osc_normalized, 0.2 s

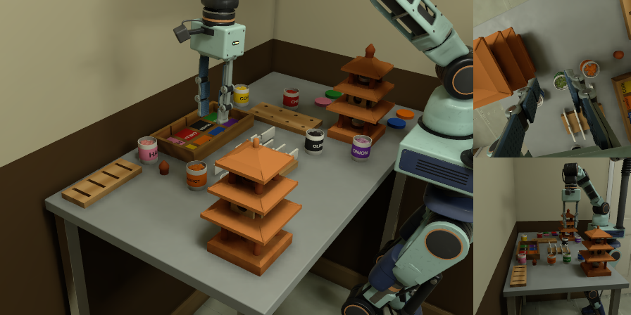R 408 492 265, 0 8 -100, 99 -12 -1, 42. Base. Camera -194 1317 748, 47 -72 -51, -83 -56 4

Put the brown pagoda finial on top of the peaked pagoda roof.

[0.255, -0.089, -0.129, 0.046, -0.006, -0.073, 0.39, 0.000, 0.000, 0.000]
